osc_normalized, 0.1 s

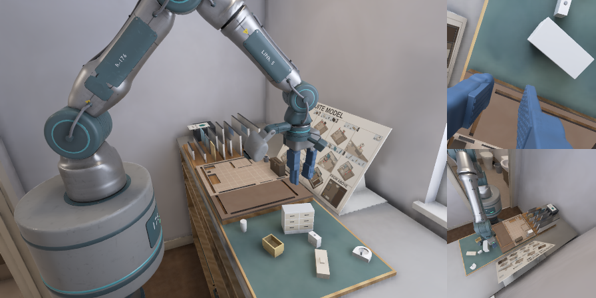R 592 2 141, 0 1 -100, -95 -33 0, 31. Base. Camera 345 -673 562, 6 91 -41, 99 -9 -7

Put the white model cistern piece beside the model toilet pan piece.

[0.003, -0.170, -0.015, 0.001, -0.002, 0.021, 0.31, 0.000, 0.000, 0.000]
